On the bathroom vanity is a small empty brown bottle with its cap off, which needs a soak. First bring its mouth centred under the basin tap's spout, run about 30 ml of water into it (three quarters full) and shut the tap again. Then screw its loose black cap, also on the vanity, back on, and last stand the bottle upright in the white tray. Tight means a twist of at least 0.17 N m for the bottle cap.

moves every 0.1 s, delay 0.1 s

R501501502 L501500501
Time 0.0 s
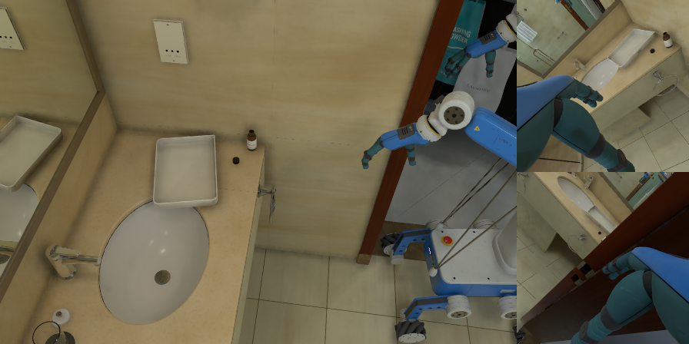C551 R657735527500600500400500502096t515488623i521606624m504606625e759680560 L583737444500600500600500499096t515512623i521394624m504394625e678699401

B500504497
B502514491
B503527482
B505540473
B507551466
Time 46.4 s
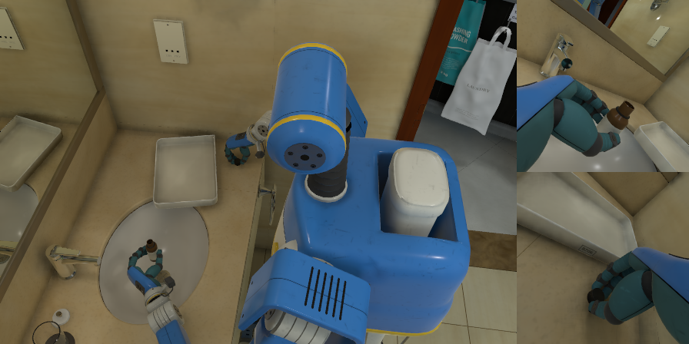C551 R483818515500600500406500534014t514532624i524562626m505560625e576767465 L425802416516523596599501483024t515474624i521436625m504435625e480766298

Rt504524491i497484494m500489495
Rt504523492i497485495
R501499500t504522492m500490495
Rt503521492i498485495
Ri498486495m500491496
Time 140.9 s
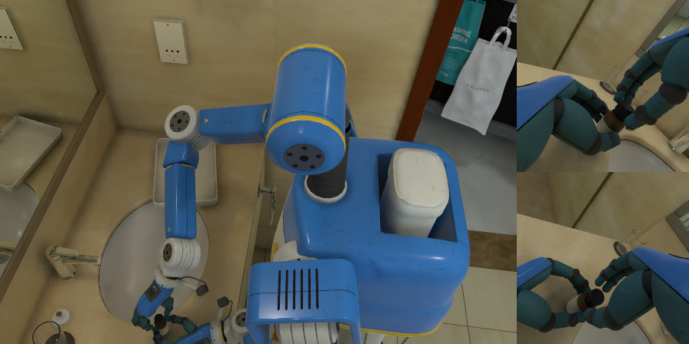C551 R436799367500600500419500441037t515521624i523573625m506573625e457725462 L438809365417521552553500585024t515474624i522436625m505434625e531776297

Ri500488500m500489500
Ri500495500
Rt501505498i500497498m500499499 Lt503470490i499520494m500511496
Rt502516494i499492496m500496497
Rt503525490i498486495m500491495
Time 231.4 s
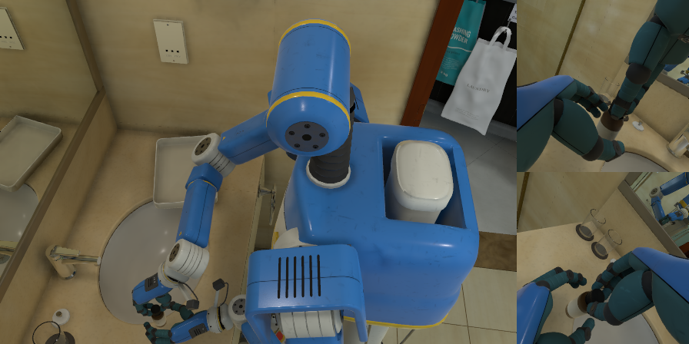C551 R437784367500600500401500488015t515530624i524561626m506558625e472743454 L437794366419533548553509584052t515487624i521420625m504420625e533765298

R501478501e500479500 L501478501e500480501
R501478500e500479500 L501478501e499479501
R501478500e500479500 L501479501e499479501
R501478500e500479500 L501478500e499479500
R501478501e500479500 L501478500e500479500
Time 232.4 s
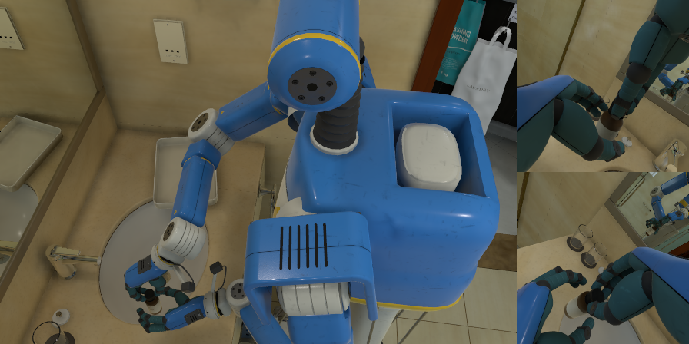C551 R437764367500600500401500488014t515530624i524561626m506558625e473721454 L437774366419533548553509584052t515487624i521420625m504420625e533743298

hold
hold
hold
hold
hold
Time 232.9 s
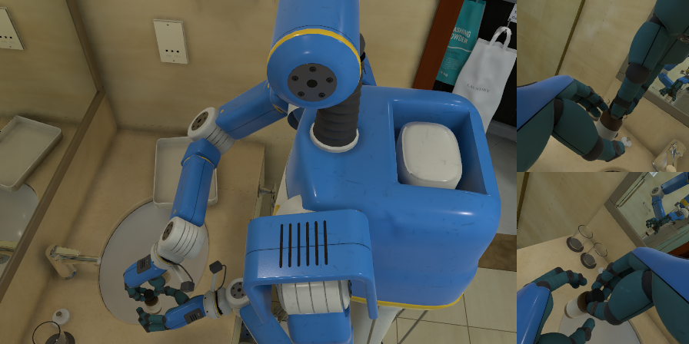C551 R437763367500600500401500488014t515530624i524561626m506558625e473720454 L437773366419533548553509584052t515487624i521420625m504420625e532741298

hold
hold
hold
hold
hold
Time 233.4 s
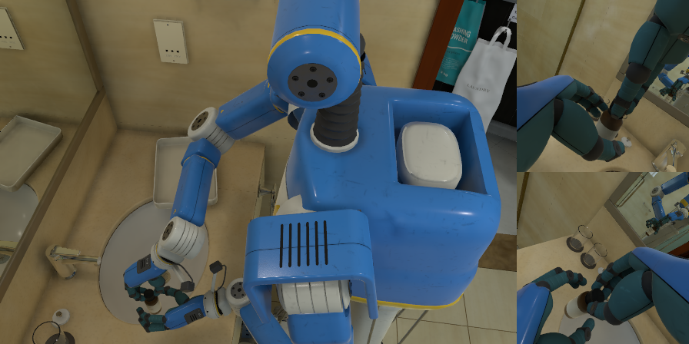C551 R437763367500600500401500488014t515530624i524561626m506558625e473720454 L437773366419533548553509584052t515487624i521420625m504420625e532741298

hold
L503498499
R501499503500501500500 L506498498
R501501516500504500500 L507498497
R501502531500509500500 L508498497
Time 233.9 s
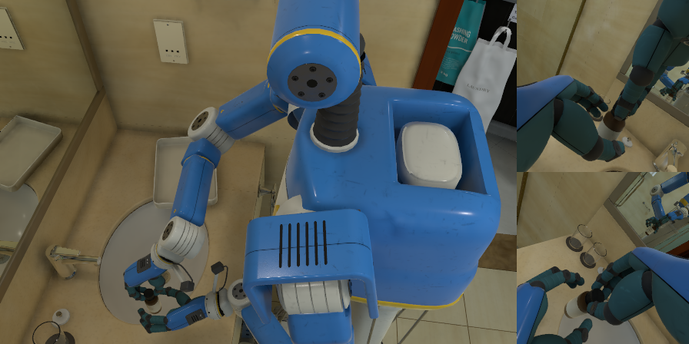C551 R437764368500600500401500489014t515530624i524561626m506558625e473720454 L439773365419533548553509584052t515487624i521420625m504420625e533741297

R500504544499513500500 L508498497
R500505551499515500500e517502534 L509499497
R500506554500516500500e518500535 L509499496
R499506554500516501500e520499533 L510498495
R499506553500516501500e522499532 L510498494
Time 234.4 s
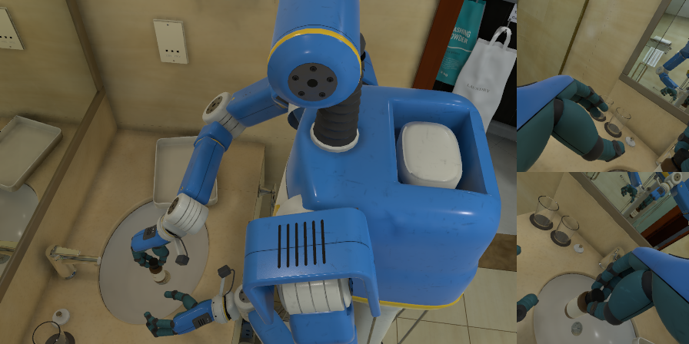C551 R436767392500600499401500514014t515530624i524561626m506558625e481721469 L443773363419533548553509584052t515487624i521420625m504420625e536739295

R500507553500516500500e522497530 L510498494
R500506552500516500500e522496528 L510497493
R500506553500517500500t503519494i497487495m500492496e523495527 L510496492
R499506553500517500500e523494526 L509495492
R499506553500516500500e522493525 L509495492
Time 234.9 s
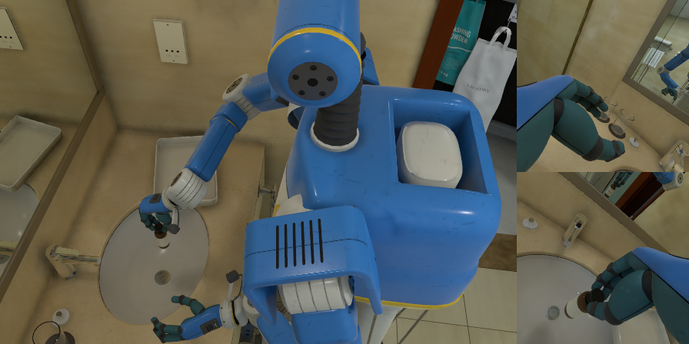C551 R435770417500600498408500540015t515530624i524561626m506558625e493720485 L447773360419533548553509584052t515487624i521420625m504420625e539737291

R499506553500516501500e521491523 L509495491
R500506553500516501500e521491521 L508494491
R500506553500516500500e520490519 L507494491
R500506552500516500500e518490516 L507494491
R499506553500516500500e517490515 L506494491
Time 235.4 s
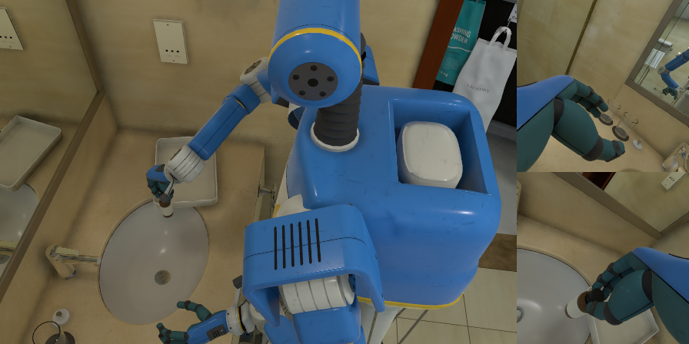C551 R434775448499600498426501567015t516530624i523561626m506558625e504715497 L451770355419533548553509584052t515487624i521420625m504420625e543733287

R499506552500516501500e516491513 L506495491
R499506552500516501500e514491511 L505495492
R500506551500516500500e512492509 L505494492
R500508551500517500500e509494507 L505494493
R500512547500517501500e506497504 L505495493
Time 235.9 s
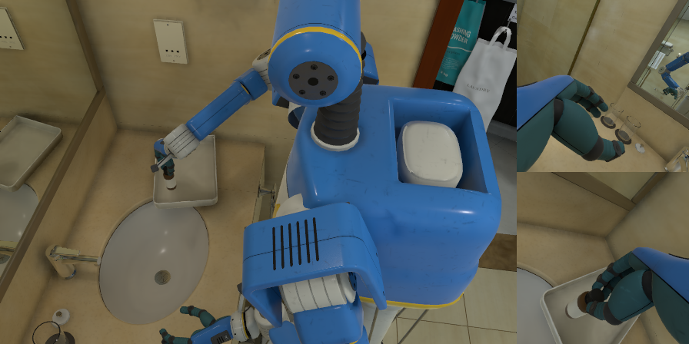C551 R433779476498600498448501586015t516530624i523561626m506558625e512710504 L454768351419533548553509584052t515487624i521420625m504420625e545730283

R500521538500512501500t501519494m500493497 L504496494
R500531526500506500500 L504496494
R501535512501503500500 L504496494
R501531503 L504496494
R501518498
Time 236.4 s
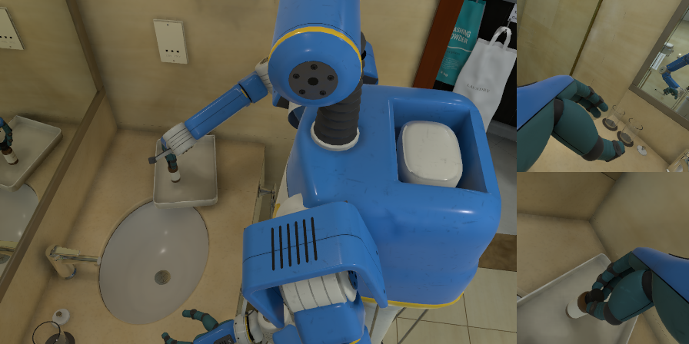C551 R433794491497600498463501593015t516530624i523561626m506558625e514713503 L455766348419533548553509584052t515487624i521420625m504420625e546727280

L502498498
hold
hold
R501498500
hold
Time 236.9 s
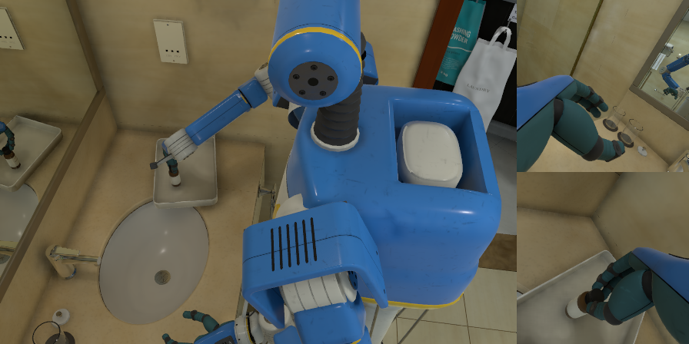C551 R433797491497600498463500593015t516530624i523561626m506558625e514715501 L456766348419533548553509584052t515487624i521420625m504420625e547726279

hold
R500498499t500519494 L501500498
hold
L501499499
hold
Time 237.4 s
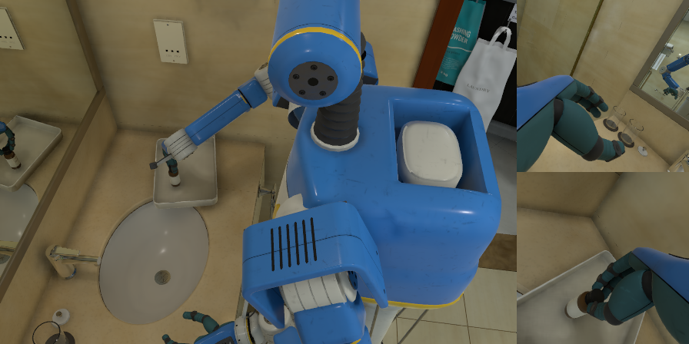C551 R432797491497600498463500593015t515530624i523561626m506558625e514716501 L456766347419533548553509584052t515487624i521420625m504420625e547726279

hold
hold
hold
hold
hold
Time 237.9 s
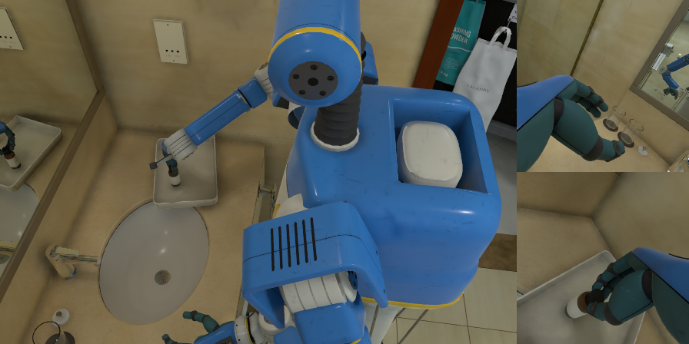C551 R432797491497600498463500593015t515530624i523561626m506558625e514716501 L456766347419533548553509584052t515487624i521420625m504420625e547726279

hold
hold
hold
hold
hold
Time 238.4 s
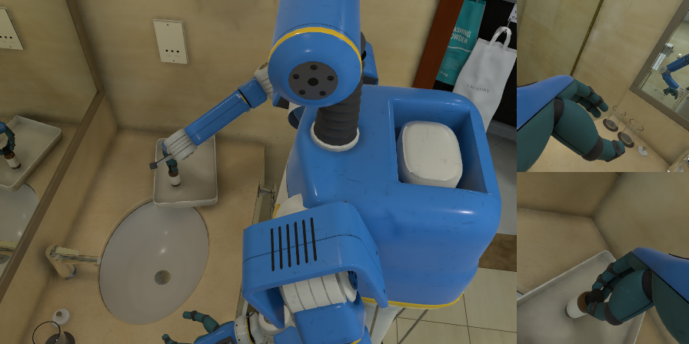C551 R432797491497600498463500593015t515530624i523561626m506558625e514716501 L456766347419533548553509584052t515487624i521420625m504420625e547726279

hold
hold
hold
hold
hold
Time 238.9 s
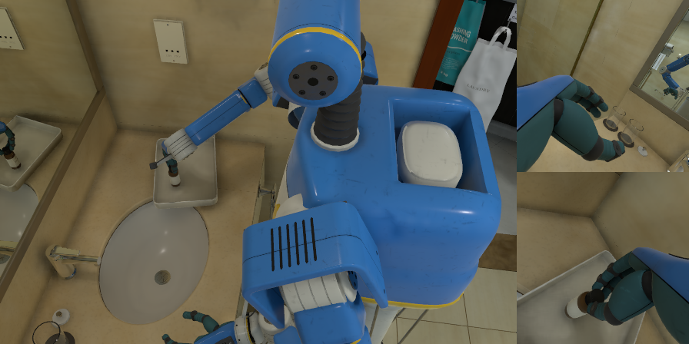C551 R432797491497600498463500593015t515530624i523561626m506558625e514716501 L456766347419533548553509584052t515487624i521420625m504420625e547726279

hold
hold
hold
hold
hold
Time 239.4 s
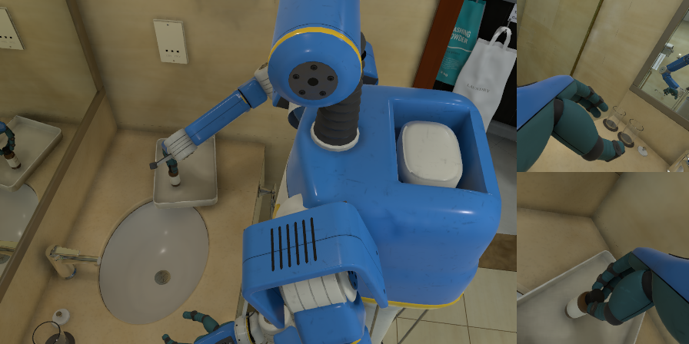C551 R432797491497600498463500593015t515530624i523561626m506558625e514716501 L456766347419533548553509584052t515487624i521420625m504420625e547726279

hold
hold
Rt502520494i499488496
hold
hold
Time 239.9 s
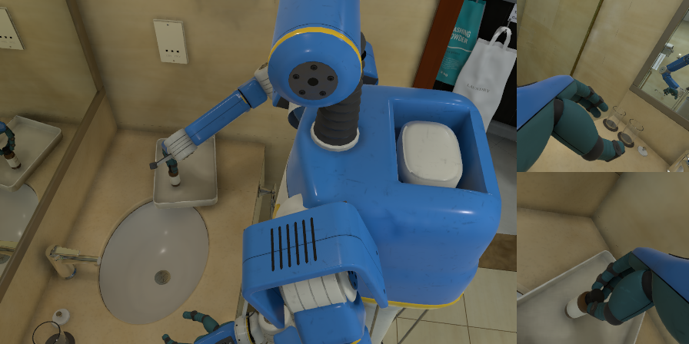C551 R432797491497600498463500593015t515530624i524561626m506558625e514716501 L456766347419533548553509584052t515487624i521420625m504420625e547726279

hold
hold
hold
hold
hold
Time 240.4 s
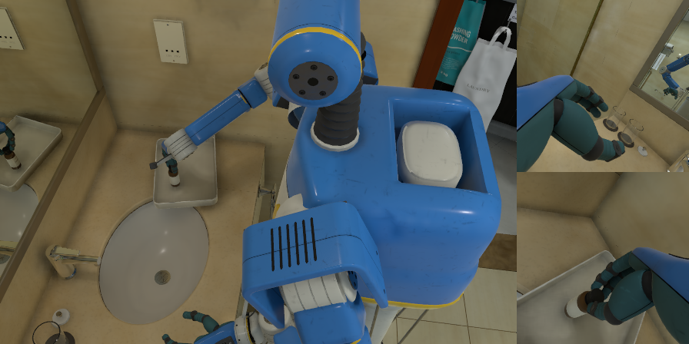C551 R432797491497600498463500593014t515530624i525560626m507558625e514716501 L456766347419533548553509584052t515487624i521420625m504420625e547726279

hold
Rt503519493
hold
R501499499
R501502499
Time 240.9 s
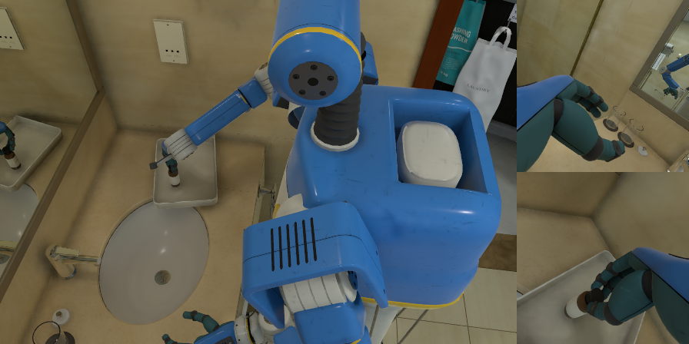C551 R432797491497600498463500593014t515530624i525561626m507558625e514716501 L456766347419533548553509584052t515487624i521420625m504420625e547726279

R501503499t502521494i497487496m499490496
R501503499
hold
hold
Rt502519494i497489496m500492496
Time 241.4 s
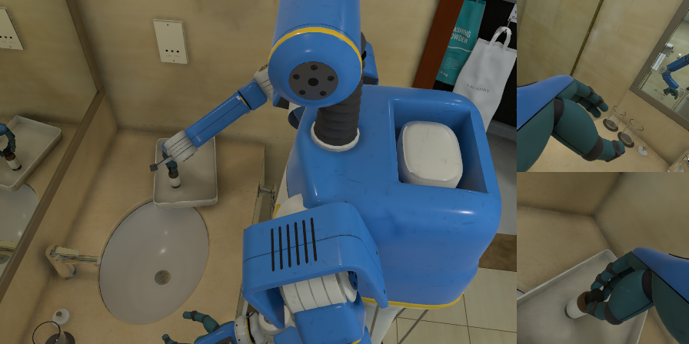C551 R432799491497600499463500593014t515530624i525560626m506557625e513716500 L456766347419533548553509584052t515487624i521420625m504420625e547726279

R501500500t501517494
Rt501516495i497490497m500493497
Rt501516495i498491497m500494497
Rt502519494i498490496m499493496
Ri498489496
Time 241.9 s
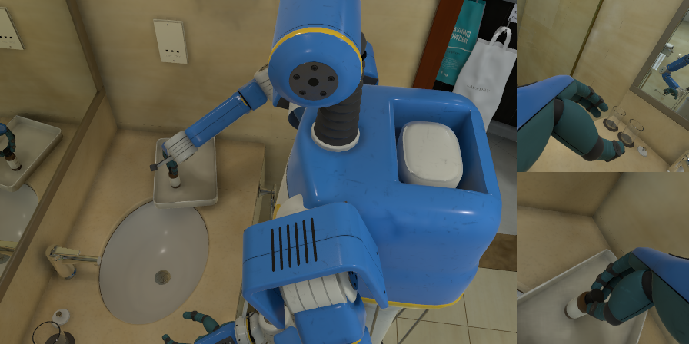C551 R432799491497600499463500593015t515529624i524560626m506558625e513716500 L456766347419533548553509584052t515487624i521420625m504420625e547726279

hold
Rt502521493i497488496m500492496
Rt502522493m500491496
hold
hold
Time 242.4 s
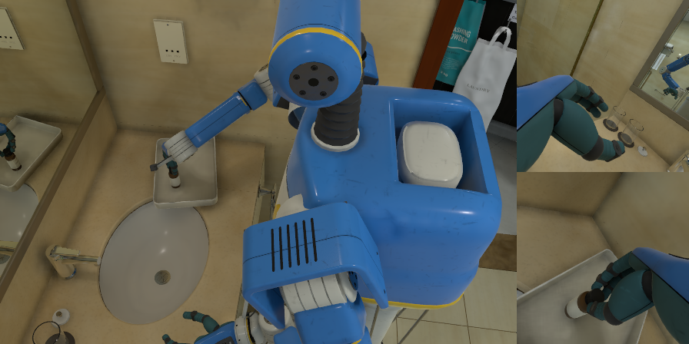C551 R432799491497600498463500593014t515530624i524561626m506557625e513716500 L456766347419533548553509584052t515487624i521420625m504420625e547726279

hold
hold
hold
hold
R501499500t501514496i499492498m500494498
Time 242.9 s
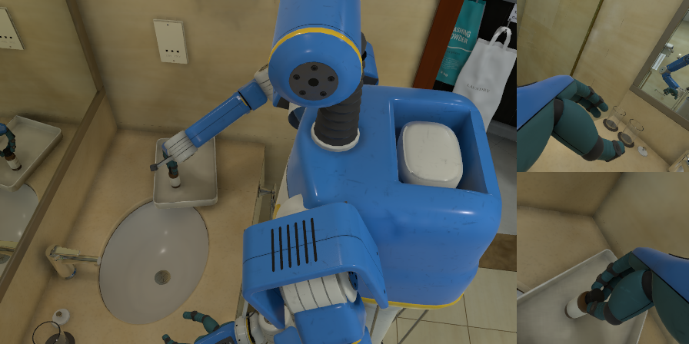C551 R432799491497600498463500593014t515530624i524561626m506557625e513716500 L456766347419533548553509584052t515487624i521420625m504420625e547726279

R501498500t500503499i500498499m500499499
Rt500498500i500501500m500501500
Rt500496500i499504500m500503500
Rt500494500i500508500m500509500
Rt500484500i501518499m500520500
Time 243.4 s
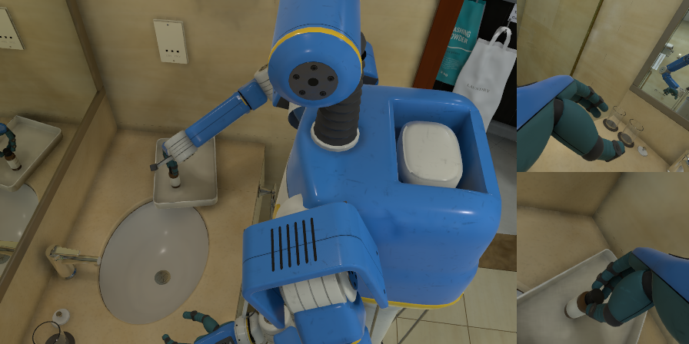C551 R433799491497600498463500593020t515527624i524564626m506560625e513716500 L456766347419533548553509584052t515487624i521420625m504420625e547726279

R501493499t500489500i500514499
R501487499t500494500i499508499m500511500
R500479497m500503500
R500472494e499488509
R499462488e497485510
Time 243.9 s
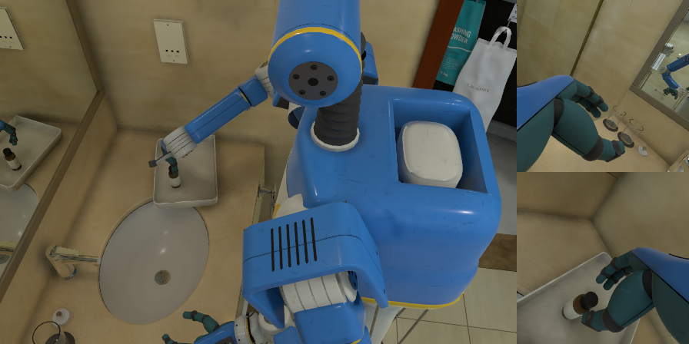C551 R432793490497600498463500593047t515516624i524578625m506578625e514715501 L456766347419533548553509584052t515487624i521420625m504420625e547726279

R498456482
R498458479
R498467480
R499480487
hold
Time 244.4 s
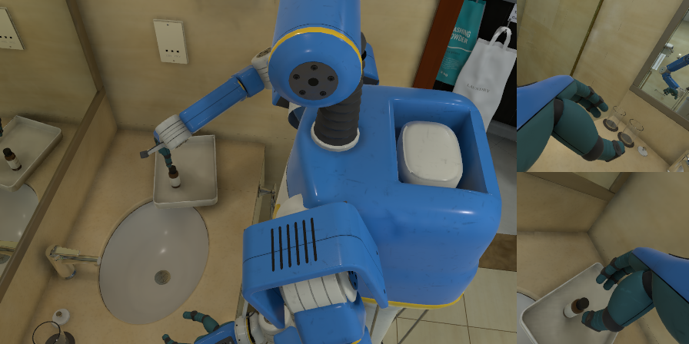C551 R431774481497600499463500593047t515516624i524578625m506578625e511710504 L456766347419533548553509584052t515487624i521420625m504420625e547726279

hold
R501499500499500500500
hold
hold
hold
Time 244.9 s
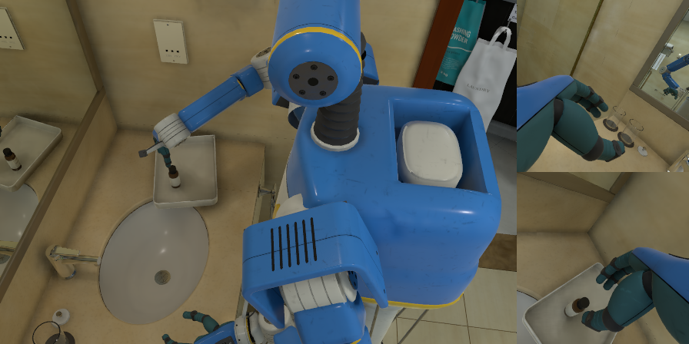C551 R431774481497600498463501593047t515516624i524578625m506578625e511709504 L456766347419533548553509584052t515487624i521420625m504420625e547726279

hold
hold
hold
hold
hold
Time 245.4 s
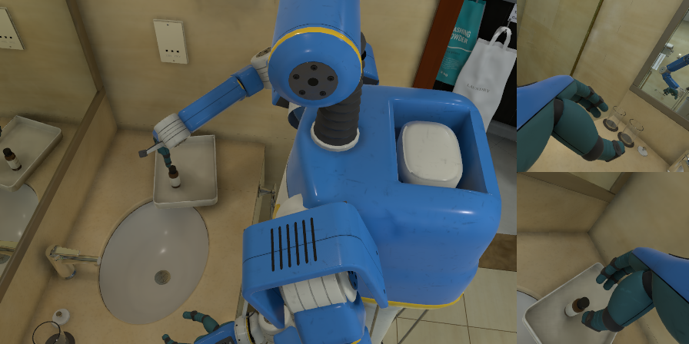C551 R431774481497600498463501593047t515516624i524578625m506578625e511709504 L456766347419533548553509584052t515487624i521420625m504420625e547726279

hold
hold
hold
hold
hold
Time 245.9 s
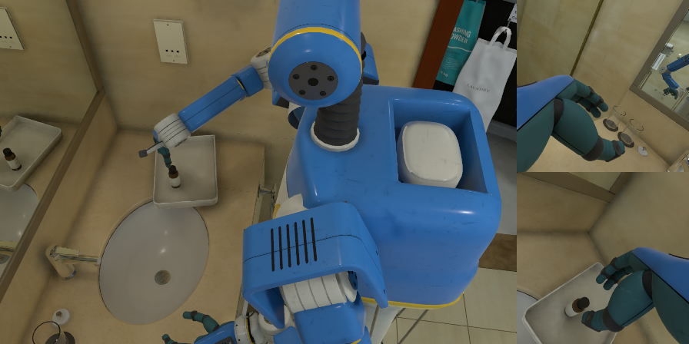C551 R431774481497600498463501593047t515516624i524578625m506578625e511709504 L456766347419533548553509584052t515487624i521420625m504420625e547726279

hold
hold
hold
hold
hold
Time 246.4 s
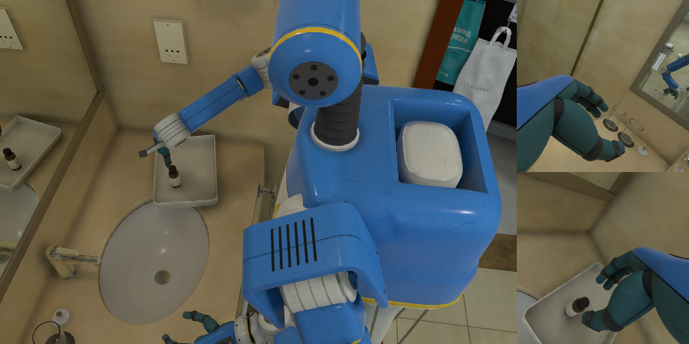C551 R431774481497600498463501593047t515516624i524578625m506578625e511709504 L456766347419533548553509584052t515487624i521420625m504420625e547726279

done
